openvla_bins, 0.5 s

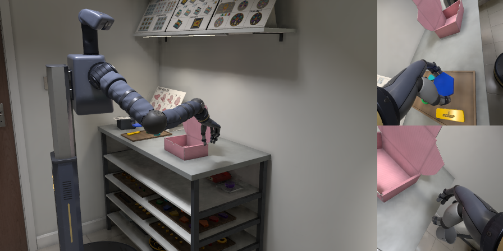R 100 80 1717, 1 97 23, 70 -17 69, 41, tips 15 19 124, 24 75 126, 6 75 125, -10 40 66, -21 39 59. L -324 -11 2250, 1 98 22, -93 -7 35, 65, tips 15 -4 124, 23 -84 125, 6 -84 125, -10 -42 56, -22 -42 51. Base. Camera 1457, 0 -97 -23

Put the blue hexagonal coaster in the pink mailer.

128 128 128 128 128 128 110 128 128 128 128 128 128 128 128 128 128 128 128 128 128 128 156 131 103 128 121 126 132 128 128 128 128 128 128 128 128 128 127 127 127 128 128 128 128 128 128
